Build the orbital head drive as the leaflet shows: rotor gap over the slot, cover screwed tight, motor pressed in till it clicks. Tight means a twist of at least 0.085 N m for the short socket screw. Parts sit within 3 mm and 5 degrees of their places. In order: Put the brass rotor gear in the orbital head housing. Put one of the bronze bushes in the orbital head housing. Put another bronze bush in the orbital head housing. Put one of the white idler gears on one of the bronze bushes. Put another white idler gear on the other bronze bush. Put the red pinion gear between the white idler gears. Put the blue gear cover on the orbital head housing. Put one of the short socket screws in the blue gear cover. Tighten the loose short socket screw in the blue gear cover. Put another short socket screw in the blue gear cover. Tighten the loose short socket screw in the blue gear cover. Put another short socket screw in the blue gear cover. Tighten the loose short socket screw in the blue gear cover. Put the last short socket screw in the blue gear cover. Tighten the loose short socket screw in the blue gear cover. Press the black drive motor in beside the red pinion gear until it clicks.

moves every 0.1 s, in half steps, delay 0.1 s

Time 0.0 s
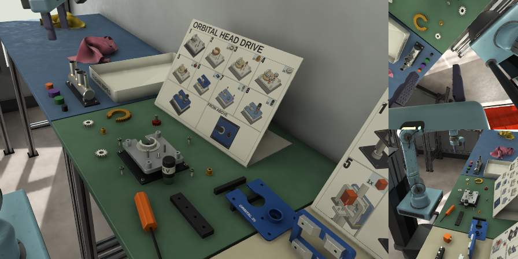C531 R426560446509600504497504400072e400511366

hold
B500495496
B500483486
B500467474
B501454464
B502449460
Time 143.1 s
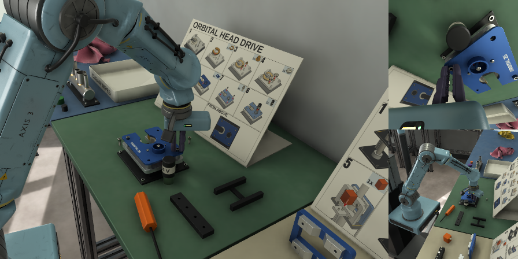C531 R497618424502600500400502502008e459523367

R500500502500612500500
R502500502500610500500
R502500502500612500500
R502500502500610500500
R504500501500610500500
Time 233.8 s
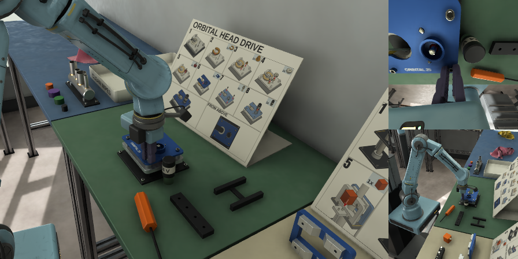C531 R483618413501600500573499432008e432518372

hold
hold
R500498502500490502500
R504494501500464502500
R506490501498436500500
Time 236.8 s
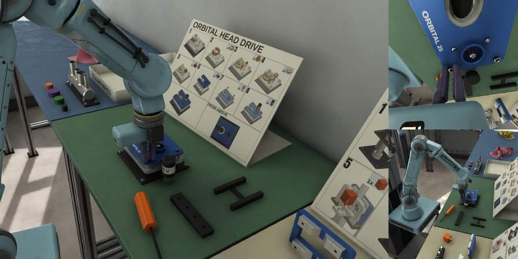C531 R483618414502600500590499543008e437517369

R489500496501592504500e484502513
R489500496501578504500
R489500498500560502500
R495500497500532502500
R499500496
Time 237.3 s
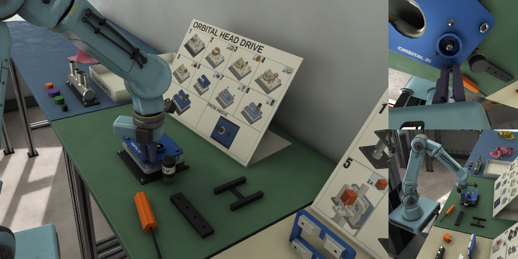C531 R483618413502600500597498475008e433517371

hold
R500500498498500502500
hold
hold
R498500498500500500510
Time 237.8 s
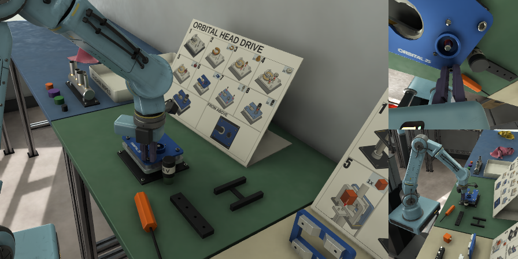C531 R483618413501600499597499474008e434518372

R500500498500500500508
hold
R498500500
R500500500500492500500
R502500502500470500500
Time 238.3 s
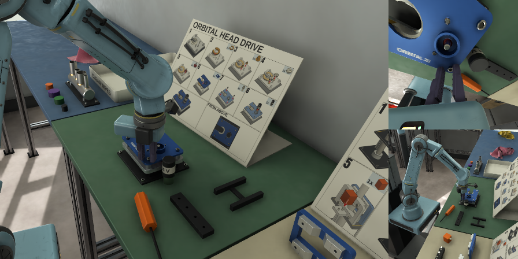C531 R483618413501600500597499474017e434518371

R505500503498448500500
R505500503498432500500
R501500504500422500500
R499500506500418500500
R499500504498420500500
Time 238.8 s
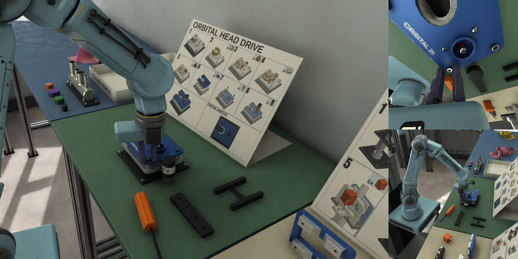C531 R484618414501600500595499531017e436518370

R499500504498430500500
R496500503500450500500
R496500499500476500500
R495500497500494500484
hold
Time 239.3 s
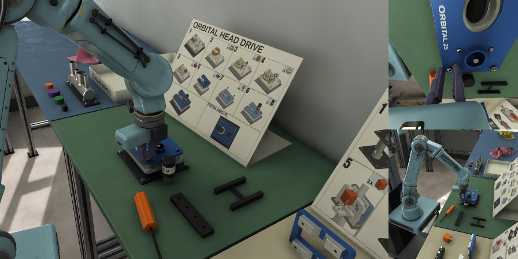C531 R483618414501600499571500570017e437517369

hold
hold
hold
hold
R498500498500510502500
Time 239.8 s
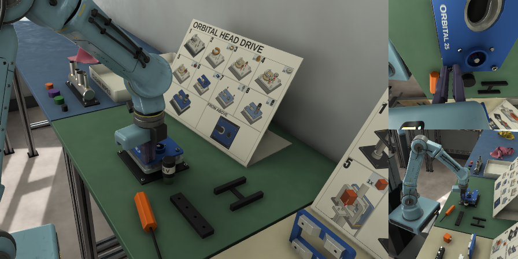C531 R483618414501600499571500570008e437517369

R493500495500534502500
R491500493500560500500
R489500494500582500500
R489500496500592502500
R489500496501598504500
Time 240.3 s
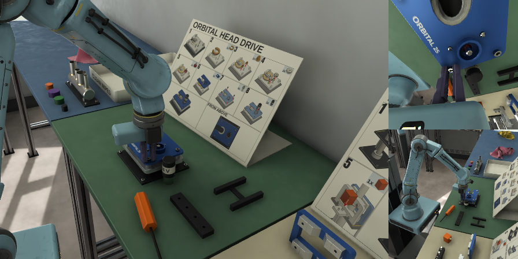C531 R483618414502600500596498529009e436517369

R487500496501600504500
R488500498501600504500
R488500500501594504500
R488500502500578502500
R490500502502560502500
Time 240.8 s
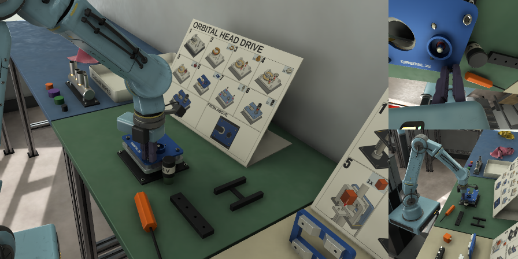C531 R483618413502600499583498445009e433518372

R493500497502532502500
R495500497
R497500496
hold
hold
R495500497498502502510
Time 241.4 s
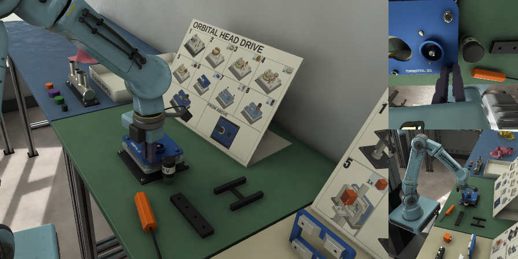C531 R483618413502600500571499429009e432518372

R495500497498502502504
hold
hold
hold
hold
R502490500
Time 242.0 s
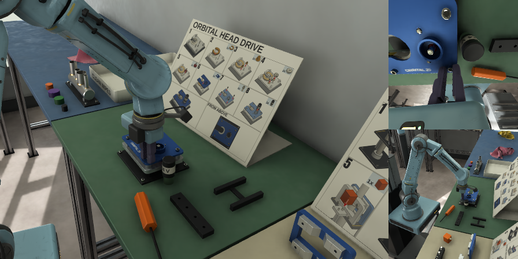C531 R483618412501600499570499429013e432518372

R502480500502498500500
R504476499504488497500
R508476501505478495500
R512480502507470493500
R516486501509466492529
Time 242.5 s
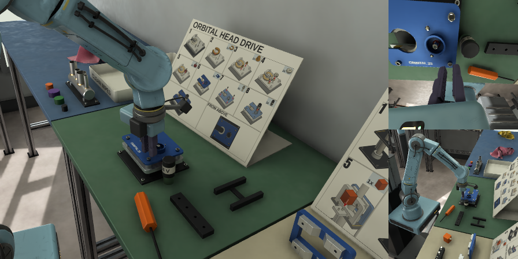C531 R484613413503600503578499437013e431516368

R516490501509466494500
R516490501509466494500
R517492503511464494500
R515494504512464496500
R514496502510466496500
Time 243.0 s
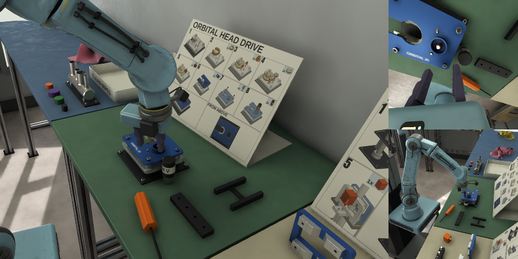C531 R489610413506599514594499466042e433515363

R517494503512464496500
R517494503512464498500
R514496502512466498500
R514496502512464500500
R514496502512464500500
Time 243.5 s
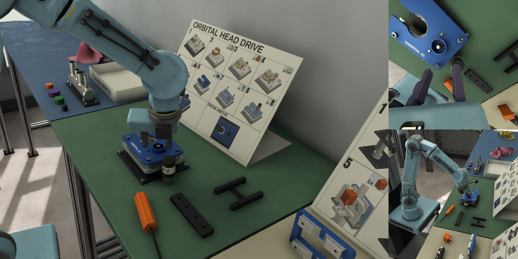C531 R492609414501597526600499499042e436515362

R515498504512464500500
R514500502511464502500
R516502501511466504500
R516506501511468502500
R511510502509474503500
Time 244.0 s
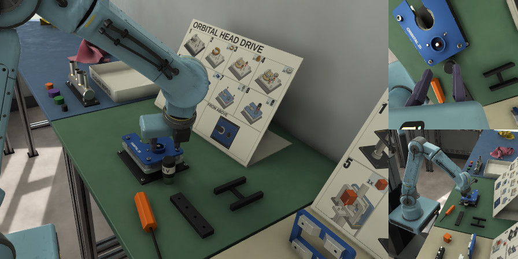C531 R497609415489593535595500531042e442517363

R504512501506482501500
R502510500
R500504500500498500500
hold
hold
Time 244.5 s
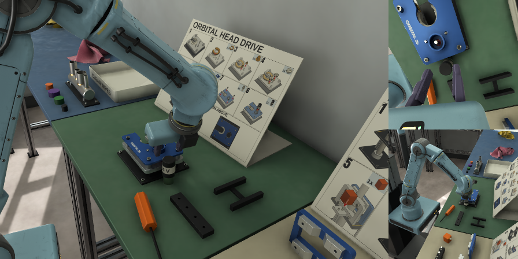C531 R498611415484592536591499542042e447518364

hold
R498520498
R495540497500500502500
R498550498
R500546498
R498534498
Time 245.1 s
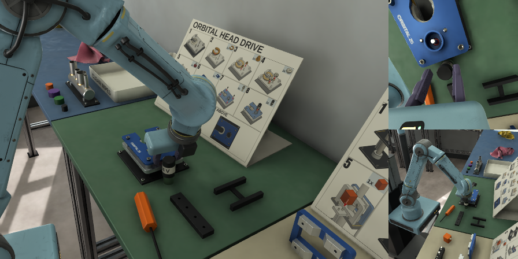C531 R497618415483592536591500542042e450520367

R495518497
R495508497
hold
hold
R498500502500500500495
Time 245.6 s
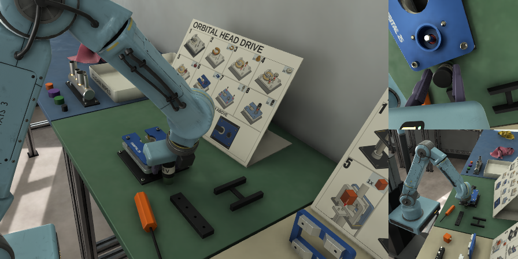C531 R497623414483592536591500542042e452521368

hold
R500500500
hold
R500500500500500500463
hold
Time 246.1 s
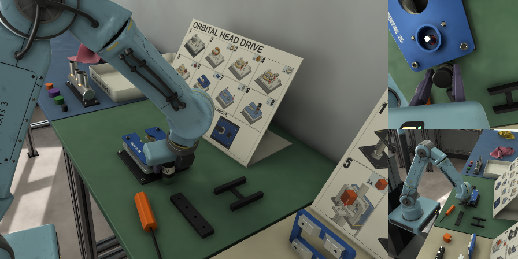C531 R496623414483592536591500542037e452521368

hold
hold
hold
hold
R500482500500504500500
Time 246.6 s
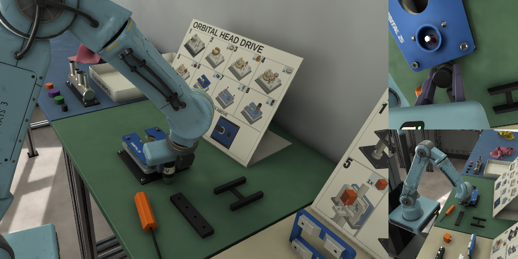C531 R496623414483592536591500542029e452521368

R500464500500510500500
R502448500502518500500
R502442502500526500500
R501440504500530500500
R497442507500534500500
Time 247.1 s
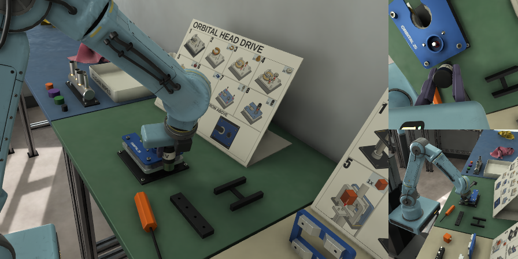C531 R497611415489592539596500527029e445518364

R494448513500534500500
R487454522500532500500
R481474535500532500500
R476496542500530500500
R479516536500524500500
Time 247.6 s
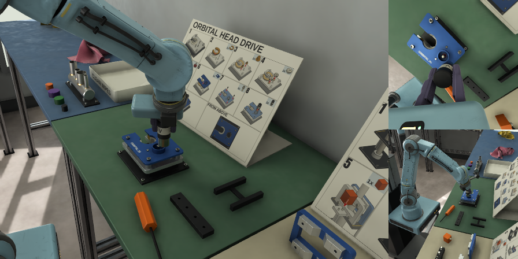C531 R493601421502592540600500496029e436514358

R485522521500516500500
R493516509
hold
hold
hold
R500502500
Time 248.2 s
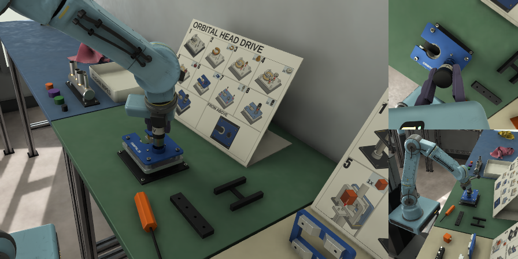C531 R491605425506592539599500487029e435515360

hold
R500504500
R500506500
R500508500
R500510500
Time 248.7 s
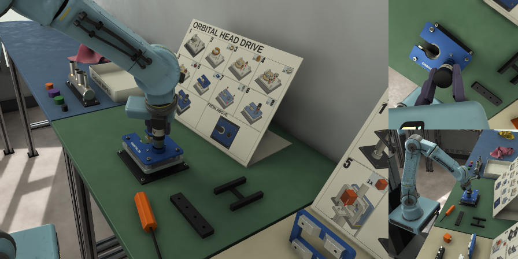C531 R491606425506592539599500487029e435515361

R500508500
R500506500
hold
R500500500500502500500
hold
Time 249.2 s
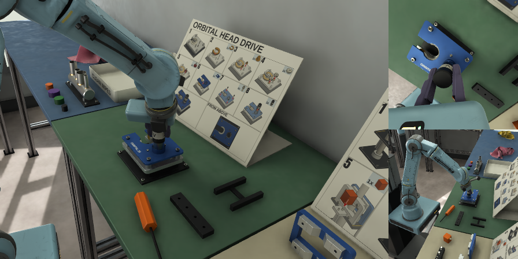C531 R491608425506592539599500487029e436515362

R500498500500500500500
hold
R500504500
R500510500
R500510500
R500508500
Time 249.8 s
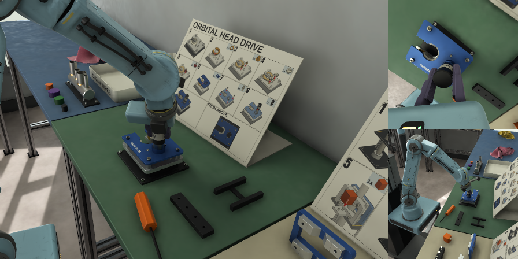C531 R491609425506592539599500486029e436515362

R500508500
R500512500
R500514500
R500516500
hold
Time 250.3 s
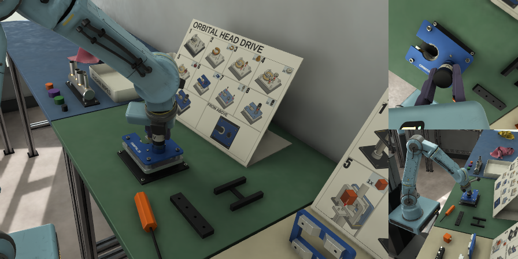C531 R491609425505591540599500486029e437515363

hold
R500508500
R500504500
R500498500
R500492500
hold
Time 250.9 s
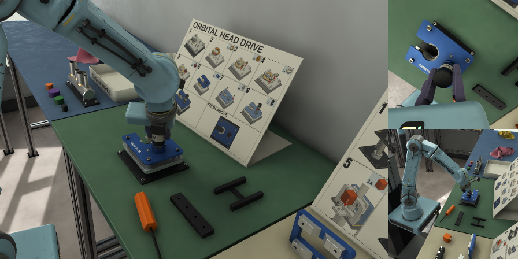C531 R491610425505592540599500486029e437516363

hold
R500494500
R500498500
R500500500
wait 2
R500500500500500500510
R500500500500500500504
hold
